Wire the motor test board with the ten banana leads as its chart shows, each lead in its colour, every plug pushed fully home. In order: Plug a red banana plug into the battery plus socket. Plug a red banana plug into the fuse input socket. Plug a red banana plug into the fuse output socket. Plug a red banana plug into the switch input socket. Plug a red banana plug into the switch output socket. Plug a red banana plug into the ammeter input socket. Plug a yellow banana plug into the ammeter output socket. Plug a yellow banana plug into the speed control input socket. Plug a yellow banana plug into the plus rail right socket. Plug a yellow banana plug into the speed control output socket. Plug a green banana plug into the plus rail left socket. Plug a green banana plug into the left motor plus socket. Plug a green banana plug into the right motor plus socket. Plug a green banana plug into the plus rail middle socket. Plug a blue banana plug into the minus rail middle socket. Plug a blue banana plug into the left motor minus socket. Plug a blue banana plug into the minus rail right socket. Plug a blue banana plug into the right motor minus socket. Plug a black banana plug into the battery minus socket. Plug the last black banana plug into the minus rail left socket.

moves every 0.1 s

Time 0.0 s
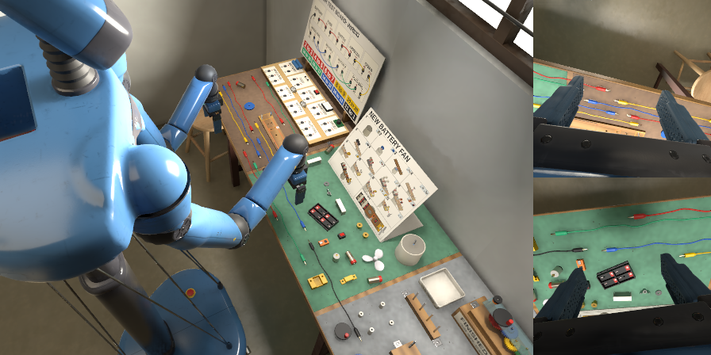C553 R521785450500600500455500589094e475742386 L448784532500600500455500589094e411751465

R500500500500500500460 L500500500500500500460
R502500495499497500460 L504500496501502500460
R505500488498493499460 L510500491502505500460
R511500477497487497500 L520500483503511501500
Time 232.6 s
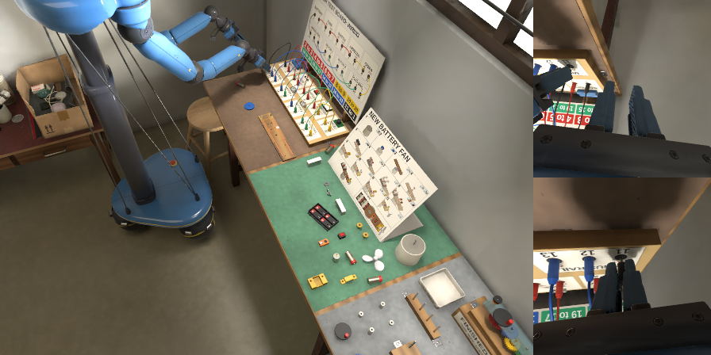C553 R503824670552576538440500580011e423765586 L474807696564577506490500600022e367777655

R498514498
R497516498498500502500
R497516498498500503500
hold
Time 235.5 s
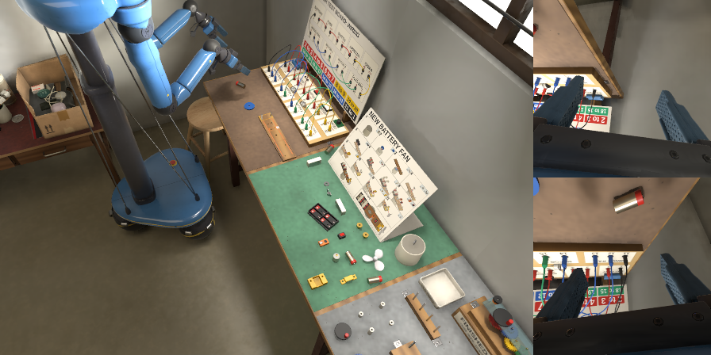C553 R471803642548577543433501574094e398778554 L450803696564577502497500600094e352779646

hold
R500500500
hold
L500500500
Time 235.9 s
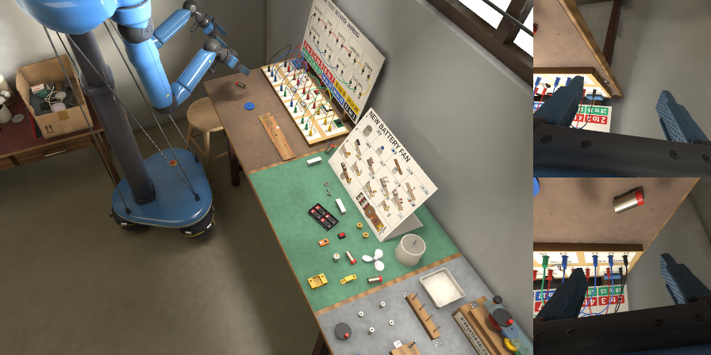C553 R471803642548577543433501574094e398778554 L449802696564577502497500600094e352779646

hold
hold
hold
hold
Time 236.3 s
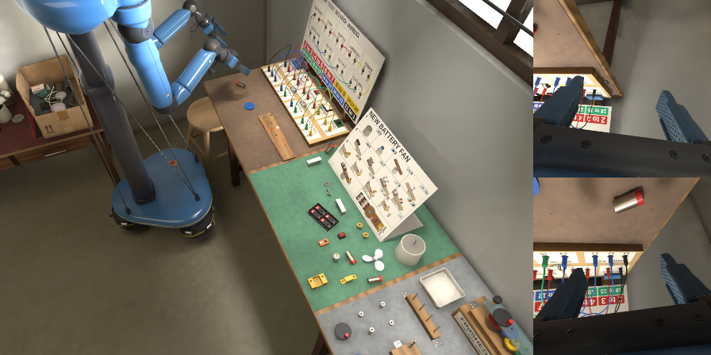C553 R471803642548577543433501574094e398778554 L449803696564577502497500600094e352779646

hold
hold
hold
hold
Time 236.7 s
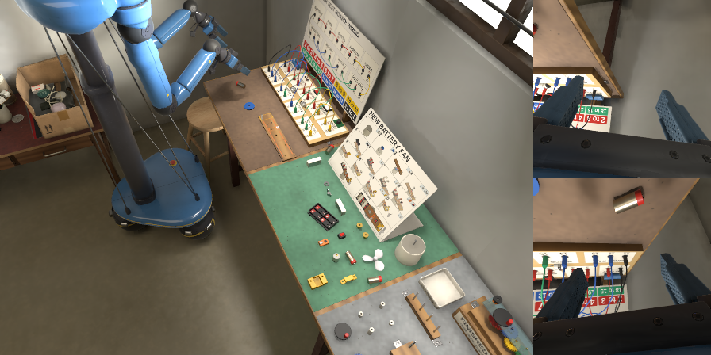C553 R471803642548576543433501574094e398778554 L449802696564577502497500600094e352779646

done
